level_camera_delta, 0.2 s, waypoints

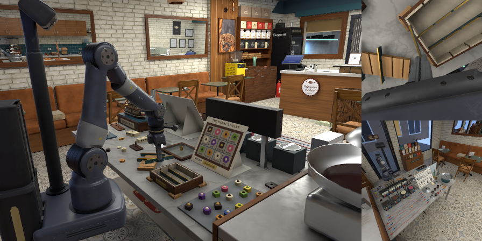R -115 470 1101, 3 100 2, 32 1 -95, 1. Base. Camera 561, -1 26 97, 100 3 0

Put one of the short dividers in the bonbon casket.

R525502480500482499501 B500500500
